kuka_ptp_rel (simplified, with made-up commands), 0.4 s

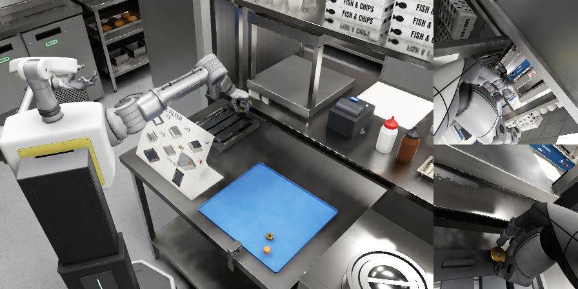R joints 72 80 -121 76 68 -50 123, 554 -774 930, 0 0 -100, -2 -100 0, 20, tips 16 32 133, 28 72 136, 6 64 134, -11 46 60. L joints 47 17 -14 80 111 -69 119, 701 -58 1210, -7 -78 62, 2 63 78, 50, tips 13 -17 134, 26 -84 135, 7 -84 135, -11 -44 71. Torso joints 822. Base. Camera -1048 -313 2113, 75 -15 -65, -23 -97 -5

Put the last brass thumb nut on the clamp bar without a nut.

R: PTP_REL {A1 3.49, A2 13.38, A3 0.35, A4 13.44, A5 -11.07, A6 3.24, A7 -6.99}
R: GRIP(33.6)
R: SET_thumb({thumb_x -0.9, thumb_y -7.1, thumb_z 1.2})
R: SET_index({index_x -1.5, index_y 4.4, index_z -0.5})
R: SET_middle({middle_x 0.0, middle_y 9.5, middle_z 1.0})
R: SET_ring({ring_x 0.0, ring_y -3.4, ring_z 7.5})
